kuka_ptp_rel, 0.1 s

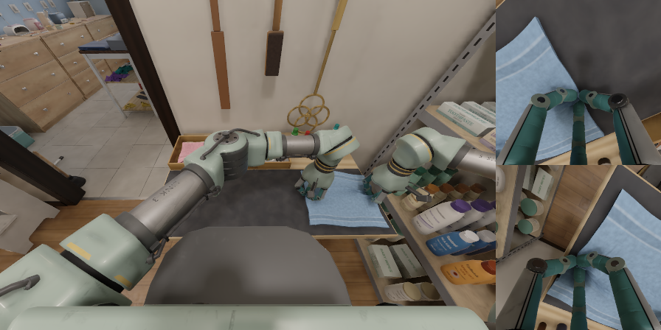R joints 95 74 -110 109 -125 93 100, 407 -447 17, 0 -6 -100, 3 100 -6, 3, tips 0 -11 143, 8 0 140, -7 6 142. L joints 80 -23 -92 61 -135 110 138, 419 -217 17, 0 6 -100, 2 100 6, 4, tips 0 10 144, 10 -5 144, -9 -4 144. Torso joints 261. Base. Head 0 49. Camera 103 -4 534, 66 0 -75, 0 -100 0

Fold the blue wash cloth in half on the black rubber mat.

R: PTP_REL {A1 -0.04, A2 -0.07, A3 0.03, A4 0.06, A5 -0.01, A6 0.01, A7 0.12}
R: GRIP(15.8)
L: PTP_REL {A1 0.07, A2 -0.03, A3 -0.11, A4 -0.06, A5 0.19, A6 -0.12, A7 0.04}
L: GRIP(3.4)
L: SET_thumb({thumb_x 0.0, thumb_y -5.0, thumb_z -3.1})
L: SET_index({index_x -7.1, index_y 4.2, index_z -5.3})
L: SET_middle({middle_x 7.2, middle_y 3.8, middle_z -5.2})
